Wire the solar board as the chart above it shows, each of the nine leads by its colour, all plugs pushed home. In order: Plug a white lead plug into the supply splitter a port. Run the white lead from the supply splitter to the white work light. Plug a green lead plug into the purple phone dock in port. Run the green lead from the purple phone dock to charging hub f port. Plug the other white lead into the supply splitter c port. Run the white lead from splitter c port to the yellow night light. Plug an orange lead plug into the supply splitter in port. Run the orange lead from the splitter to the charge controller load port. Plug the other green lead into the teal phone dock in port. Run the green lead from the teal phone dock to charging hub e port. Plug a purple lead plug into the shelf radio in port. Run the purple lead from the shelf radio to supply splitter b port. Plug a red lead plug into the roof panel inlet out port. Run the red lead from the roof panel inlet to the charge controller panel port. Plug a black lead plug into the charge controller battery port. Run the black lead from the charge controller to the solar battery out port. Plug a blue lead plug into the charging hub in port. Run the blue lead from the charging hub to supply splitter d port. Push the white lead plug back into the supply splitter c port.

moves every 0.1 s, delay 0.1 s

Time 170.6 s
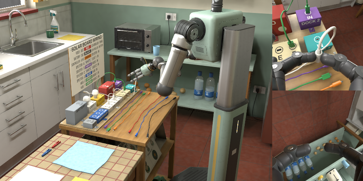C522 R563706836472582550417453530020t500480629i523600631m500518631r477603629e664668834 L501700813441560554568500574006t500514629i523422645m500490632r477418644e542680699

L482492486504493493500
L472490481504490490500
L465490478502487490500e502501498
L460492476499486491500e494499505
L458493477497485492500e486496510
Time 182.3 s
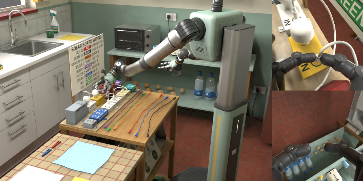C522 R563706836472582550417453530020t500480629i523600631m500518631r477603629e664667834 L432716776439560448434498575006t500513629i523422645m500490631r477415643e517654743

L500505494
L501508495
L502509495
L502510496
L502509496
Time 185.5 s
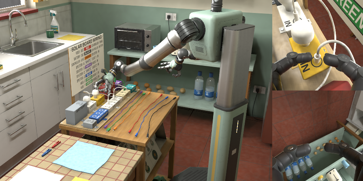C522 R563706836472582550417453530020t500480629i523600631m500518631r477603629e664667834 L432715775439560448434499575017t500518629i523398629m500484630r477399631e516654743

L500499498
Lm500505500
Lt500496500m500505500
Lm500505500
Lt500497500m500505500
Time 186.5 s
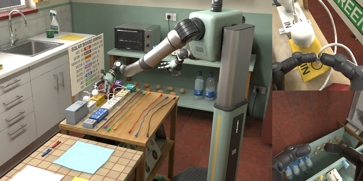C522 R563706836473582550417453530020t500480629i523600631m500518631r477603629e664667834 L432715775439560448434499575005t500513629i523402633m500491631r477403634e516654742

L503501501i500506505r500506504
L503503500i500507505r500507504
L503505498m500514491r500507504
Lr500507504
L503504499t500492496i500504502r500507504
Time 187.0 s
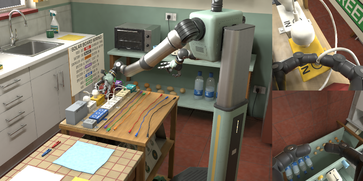C522 R563705836472582550417453530020t500480629i523600631m500518631r477603629e664667834 L432716775439560448434498575000t500511627i523410639m500493629r477413641e517654743

Li500505503r500507504
hold
Li500505503r500504502
hold
hold
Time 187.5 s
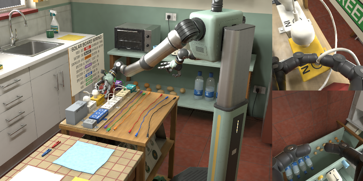C522 R563706836472582550417453530020t500480629i523600631m500518631r477603629e664667834 L432716775439560448434498575000t500511627i523416643m500493629r477421645e517654743

L502501499
L501499499m500513492
L501499499t500496498i500495497m500508495r500494497
Lt500502500i500489493m500499499r500486492
Lt500506501i500482487m500492501r500477485
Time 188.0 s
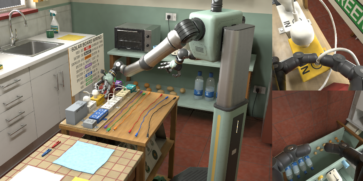C522 R563706836473582550417453530020t500480629i523600631m500518631r477603629e664667834 L432715775439560448434499575001t500511628i523416643m500493629r477419644e516654743

Lt500507501i500485489m500491501
Lt500507501i500489491m500491501
Lt500503501m500496501r500496496
Lr500498498
Lm500501500
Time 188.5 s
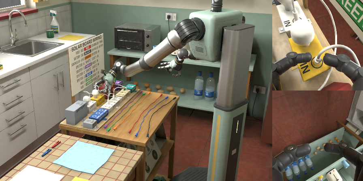C522 R563706836473582550417453530020t500480629i523600631m500518631r477603629e664667834 L432716775439560448434499575018t500518629i523398630m500483631r477399630e517654743

L501497498
L501496499
L502496500
L503497502
L503498501
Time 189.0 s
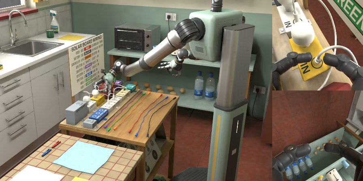C522 R563706836472582550417453530020t500480629i523600631m500518631r477603629e664667834 L432715775439560448434499575017t500518629i523398629m500484631r477398629e516654743

hold
hold
L501500498
Lt500498500m500502500
L502500499t500495500m500505500
hold
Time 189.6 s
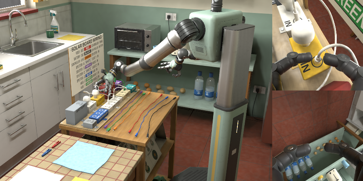C522 R563706836472582550417453530020t500480629i523600631m500518631r477603629e664667834 L432715775439560448434499575016t500518629i523398629m500484630r477398629e517654743

Lt500495500m500505500
Lt500496500m500505500
Lt500496500m500505500
Lt500501499m500501499
Lt500497497i500502502m500506496r500502502
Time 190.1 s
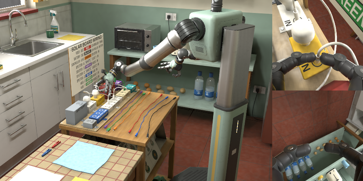C522 R563706836472582550417453530020t500480629i523600631m500518631r477603629e664667834 L433715775439560448434499575006t500513630i523398629m500490632r477398629e517654743

Lt500494495i500505504m500512492r500506505
Lt500491494i500506505m500515490
Li500506505r500506505
L500499498t500490494i500506505m500516490r500506505
L499501498i500507505r500506505
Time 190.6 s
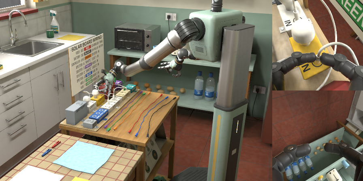C522 R563706836473582550417453530020t500480629i523600631m500518631r477603629e664667834 L433715775439560448434499575006t500513629i523403634m500490631r477403634e517654743

L500503497i500507504r500507505
L502505497i500507504
L502505498i500507504
L502504498i500507504r500502501
Li500507504r500503502
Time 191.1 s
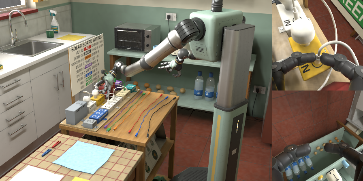C522 R563705836472582550417453530020t500480629i523600631m500518631r477603629e664667834 L432716775439560448434498575006t500513629i523413640m500490631r477411640e517654744

Li500506503r500503502
Li500505503r500503502
Lr500501500
hold
hold
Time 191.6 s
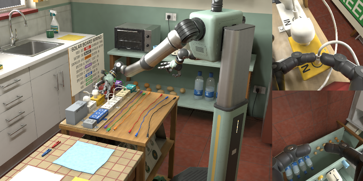C522 R563706836472582550417453530020t500480629i523600631m500518631r477603629e664667834 L432716775439560448434498575006t500513629i523421645m500490631r477415642e517654744

Li500501500r500503501
L502503498r500505502
L502505497
L502506497r500505502
L502507496
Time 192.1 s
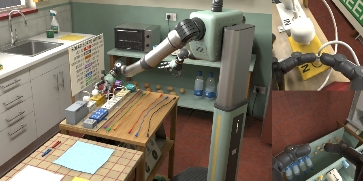C522 R563705836472582550417453530020t500480629i523600631m500518631r477603629e664667834 L432717775439560448434498575006t500513629i523423645m500490631r477419644e517654744

L502508495
L502509495
hold
hold
hold
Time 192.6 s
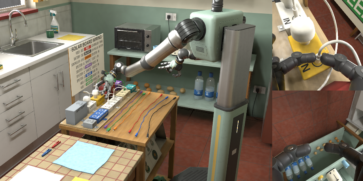C522 R563706836472582550417453530020t500480629i523600631m500518631r477603629e664667834 L432717775439560449434498575006t500514629i523423645m500490630r477422645e518654744

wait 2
L501502497
L501499498m500515491
L501498499t500493496i500493497m500510494r500494497
Lt500500498i500484491m500501498r500484491
Lt500504500m500494500r500480488
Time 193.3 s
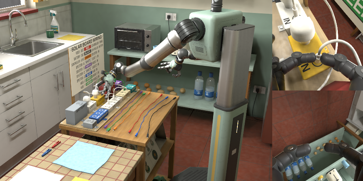C522 R563706836473582550417453530020t500480629i523600631m500518631r477603629e664667834 L432717775439560448434499575006t500513629i523419644m500490631r477419644e518654744

Lt500505500i500484490m500493500r500483489
Lt500505501i500488491m500493501r500488491
Lt500503500i500490492m500497500
Lt500501500m500499500
L502497499t500501500
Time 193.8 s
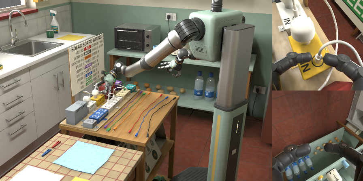C522 R563706836472582550417453530020t500480629i523600631m500518631r477603629e664667834 L432717775439560448434499575018t500518629i523399630m500483630r477398630e518654744

L505486502500501500500t500501500i500499499m500499500e494499495
L507475505500502500500e488496491
L507467506501504499500e482492486
L507466505503506497500e477489480
L506470503503509495500e476489475
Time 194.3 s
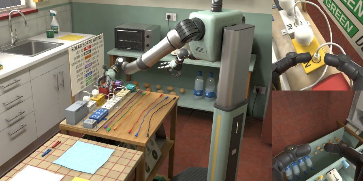C522 R563706836472582550417453530020t500480629i523600631m500518631r477603629e664667834 L435707778438562452438499579019t500519629i523397629m500482630r477397629e512653739

L506476502502511494500e479491472
L506485501500514495500
L507495500497516496500
L507500499496517497500
L507501499495517497500
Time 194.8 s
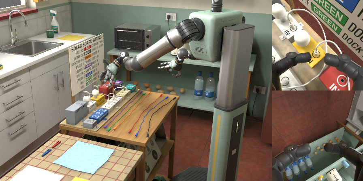C522 R563705836472582550417453530020t500480629i523600631m500518631r477603629e664668834 L439699779434568468460504592019t500519629i523397629m500482630r477397629e503650724

L508501498495517497500
L508501498495517498500
L509501497494517498500
L510500497494517497500
L510500497494517497500
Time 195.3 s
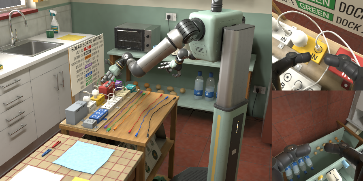C522 R563706836473582550417453530020t500480629i523600631m500518631r477603629e664668834 L442700779429569484492515599019t500519629i523397629m500482630r477397629e504655711

L510501497494517498500
L511501496493516499500
L512500495493516499500
L512500495492516498500
L513501495492517498500
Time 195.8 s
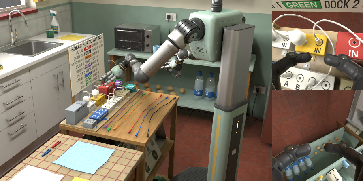C522 R563706836473582550417453530020t500480629i523600631m500518631r477603629e664668834 L448700777429570497524528593019t500519629i523397629m500482630r477397629e509660700

L514500495492516498500
L515500494491516498500
L514500494491515498500
L514500493491515498500
L515500493491515498500
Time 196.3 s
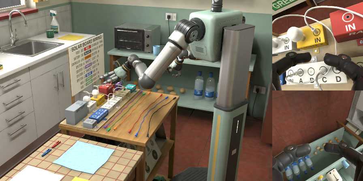C522 R563706836473582550417453530020t500480629i523600631m500518631r477603629e664668834 L455701775432573506551541576019t500519629i523397629m500482630r477397629e516665690

L517500493490515499500
L517500493490515499500
L516500492490514498500
L518501491489515498500
L518500491489514498500
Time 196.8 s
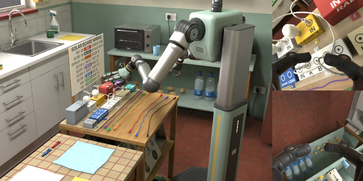C522 R563706836473582550417453530020t500480629i523600631m500518631r477603629e664668834 L464701771437577510570551549019t500519629i523397629m500482630r477397629e522667682

L518500491489514498500
L518500491489514499500
L519500490488513499500
L519500490487513499500
L518500490488513499500
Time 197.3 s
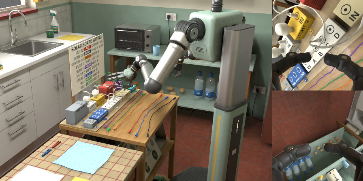C522 R563706836473582550417453530020t500480629i523600631m500518631r477603629e664668834 L474702766441581508581557516019t500519629i523397629m500482630r477397629e524666675

L519501491488513499500
L519501491487513500500
L518500491487513500500
L518501491487512500500
L519501491486512501500
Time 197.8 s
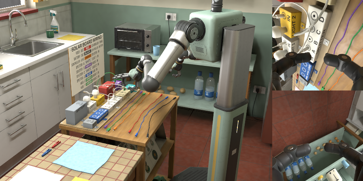C522 R563706836473582550417453530020t500480629i523600631m500518631r477603629e664668834 L483703761443582503581556482019t500519629i523397629m500482630r477397629e521662671

L518501492486512501500
L517501492486511501500
L516502493486510503500
L514502494487510503500
L511501495489508503500
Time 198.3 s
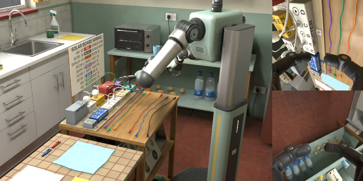C522 R563706836473582550417453530020t500480629i523600631m500518631r477603629e664668834 L492704756439579493571550451019t500519629i523397629m500482630r477397629e514656671

L509501496492505502500
L505500498496503501500
hold
hold
hold
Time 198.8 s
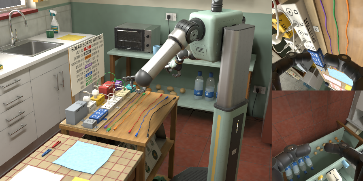C522 R563706836473582550417453530020t500480629i523600631m500518631r477603629e664668834 L495705755437577490566547441019t500519629i523397629m500482630r477397629e511655673

hold
hold
L501500500
hold
hold
L501499500
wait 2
B499502504
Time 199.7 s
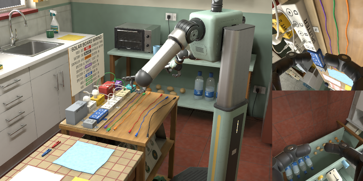C522 R563706836473582550417453530020t500480629i523600631m500518631r477603629e664668834 L495705755437577490566547441019t500519629i523397629m500482630r477397629e511655673

B498507516
B495514532
B493520548
B491524558
B489528565
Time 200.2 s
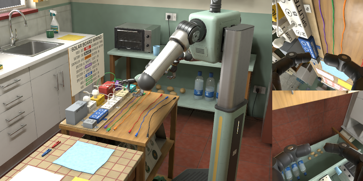C522 R548706823467582547414453521020t500480629i523600631m500518631r477603629e653668832 L490705735438577483572547449019t500519629i523397629m500482630r477397629e514655659

B489528567
B490525562
B491522555
B493518543
B496511526
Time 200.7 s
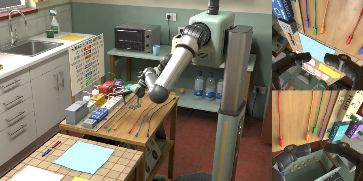C522 R523705788457582538411453500020t500480629i523600631m500518631r477603629e622668822 L487705689444577470582547467019t500519629i523397629m500482630r477397629e529655620

B499504511
hold
hold
hold
hold
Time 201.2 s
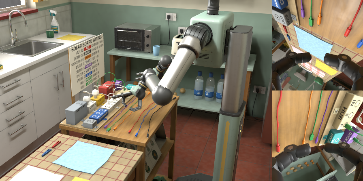C522 R521706784456582537412453498020t500480629i523600631m500518631r477603629e616668819 L487705684445577468583547469019t500519629i523397629m500482630r477397629e533655614

hold
hold
hold
hold
R500502514501505498500 L496506502498500498500
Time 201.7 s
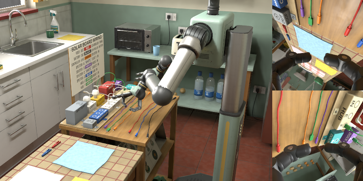C522 R521706784456582537412453498020t500480629i523600631m500518631r477603629e616668819 L487705683445577468583547469019t500519629i523397629m500482630r477397629e533655613

R499505528503510496500 L490514502496500496500
R499511538503513494500 L485521502496500495500
R499515544502516493500 L484524502496499494500
R500519546502517493500 L485525501496499492500
R500522545502516492500 L485525500497499492500
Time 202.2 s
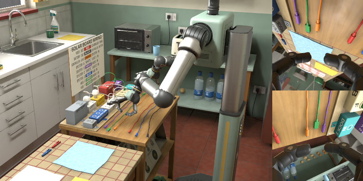C522 R520711802474584548409462517020t500480629i523600631m500518631r477603629e616670816 L480715684452579462587537468019t500519629i523397629m500482630r477397629e535661620

R500529540501513491500 L486526499498499492500
R500533532501510490500 L487525499499500492500
R501531519502506491500 L491521499500500493500
R500524507502501493500 L494515499500500495500
R501514501501499496500 L497507499
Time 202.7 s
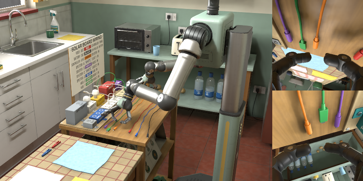C522 R520728819498585553409477533020t500480629i523600631m500518631r477603629e610672811 L473729684466584459592522468019t500519629i523397629m500482630r477397629e540670631

hold
R501499499 L501498500500500500500
L502499500
hold
hold
L510496490499501495500
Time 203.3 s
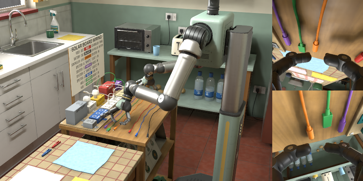C522 R520730819500585553408479533020t500480629i523600631m500518631r477603629e608672810 L472730683467585459592520468019t500519629i523397629m500482630r477397629e541671632

L520492480499501489500
L525492476499500487500
L525492477498500487500
L523492478498500487500
L521494479498500488500
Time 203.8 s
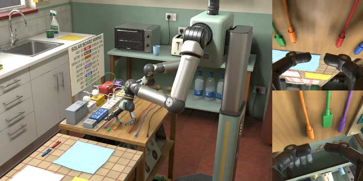C522 R520730819500585553408479532020t500480629i523600631m500518631r477603629e608672810 L482727674482589458594503466019t500519629i523397629m500482630r477397629e552674631

L514505487499500493500
L505515496
L500516499499500499500
L500512500
L505507499
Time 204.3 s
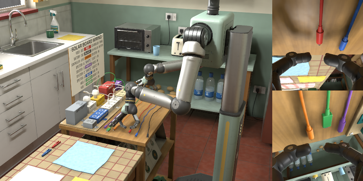C522 R520730819500585553408479532020t500480629i523600631m500518631r477603629e608672810 L488731668492590456594491466019t500519629i523397629m500482630r477397629e558676631

L511502497
L513499495
L514499495i500501501
L513499495
L512498496
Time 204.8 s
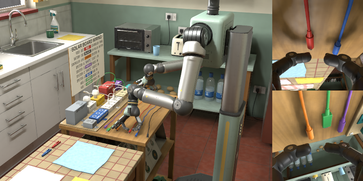C522 R520730819500585553408479532020t500480629i523600631m500518631r477603629e608672810 L493732667492590456594492466019t500519629i523397628m500482630r477397629e561676628

L506493498
L499488502500499501500
L488488508500497505500
L481491514500496508500
L477493517500495510500
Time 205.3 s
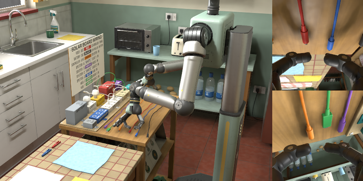C522 R520730819500585553408479532020t500480629i523600631m500518631r477603629e608672810 L493729667490589456595494468019t500519629i523398629m500482630r477397629e560675627

L477494518500494510500
L478499518501494510500
L478504518501495510500
L478506517501495510500
L479506516501495510500
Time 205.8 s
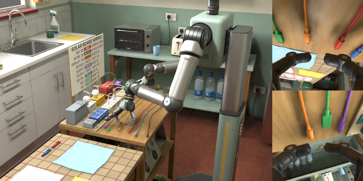C522 R520730819500585553408479532020t500480629i523600631m500518631r477603629e608672810 L480728677479587455597512478019t500519629i523398629m500482630r477397629e547673631

L488504510500497506500
L497500503500499502500
L502499500
hold
hold
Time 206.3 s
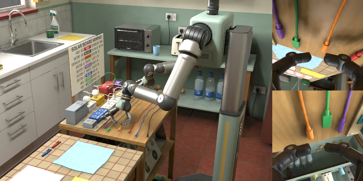C522 R520730819500585553408479532020t500480629i523600631m500518631r477603629e608672810 L474730681473584454596521483019t500519629i523398629m500482630r477397629e541672634

hold
R502507499500500502500 L503505496501503502500
R504514498501501504500 L504510492501505504500
R504516498 L504513493501503503500
R501514499501500502500 L502514497501501501500
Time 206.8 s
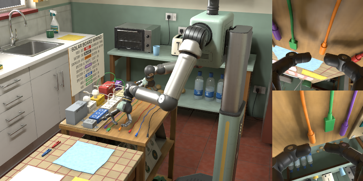C522 R521733819498584554409476533020t500480629i523600631m500518631r477603629e609671811 L475732680469584455595524480019t500519629i523398629m500482630r477397629e542671631

R500511500 L501512500
R501508501 L500508501
R501506500 L500506501t500501501
L500505501500500501500
R500506501 L500505501
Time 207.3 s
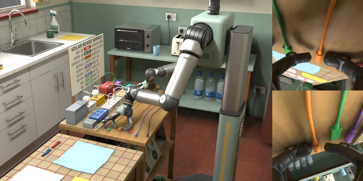C522 R521737819497584554409475533019t500481628i523600631m500518631r477603629e608671810 L475736679469584456595524479019t500519628i523398629m500482630r477397629e543671631

Lt500502502
R500505500500500501500
Rt500498502 L501504503
R500503499t500501502i500503498m500498500 L501503504t500500502m500502500
Rt500505501m500495500 L501502504t500496501m500505500
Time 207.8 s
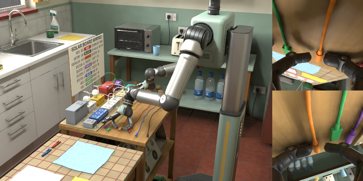C522 R521737819498584554409476533019t500481628i523600631m500518631r477603629e608672810 L475736679469584456595524479019t500518628i523398629m500482630r477397629e543671631

hold
Rm500495500 Lt500496501m500505500
Rt500504500m500495500 Lt500496501m500505500
Rm500495500 Lm500505500
Rt500504500m500495500 Lt500496500m500505500
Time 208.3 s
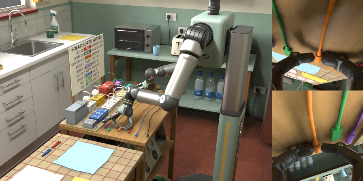C522 R521737818497584554409476533010t500485629i523602629m500512631r477603629e608672810 L475736680469584456595524479009t500515629i523398629m500488631r477397629e542671632

R500503500t500504500m500495500 Lt500501500m500501500
Rt500500499m500498499 Lt500499499i500502501m500503498r500502502
Rt500502498i500496504m500495496r500495504 Lt500498499i500506505m500505497r500506505
Rt500501499i500494505r500494505 Li500506505m500505497
Rt500503499i500494505m500494497r500494505 Li500506505r500506505
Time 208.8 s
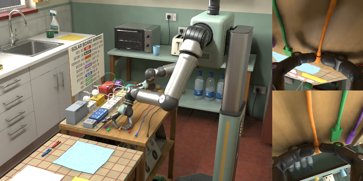C522 R521737818497584554409476533006t500486628i523602629m500510631r477602630e608672810 L475736680468584456595525479006t500514628i523400631m500490631r477399631e542671631

Ri500494505r500494505 Li500506505r500506505
R500501500i500494505r500494505 L500501500i500507505r500506505
R500499500i500493505r500493505 L500499500i500507504
R501498500i500497502 L500498500i500505503r500501501
R501497500 L500496499i500505503m500504498
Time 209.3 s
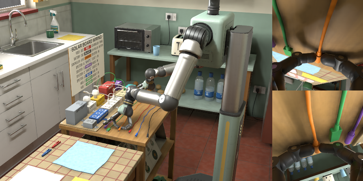C522 R521737818497584554409476533006t500486629i523593637m500509631r477593637e609672810 L475736680468584456595525479006t500514629i523409638m500490631r477408638e542671631

R502495500t500503499i500499501m500496498r500498501 L501494499t500498499i500503502m500503498r500498498
R501493500 L502493499i500501500r500497498
R501491500i500500499 L502492500i500498499
R501489500i500503497r500501499 L501490500r500496497
R501487500 L500487500
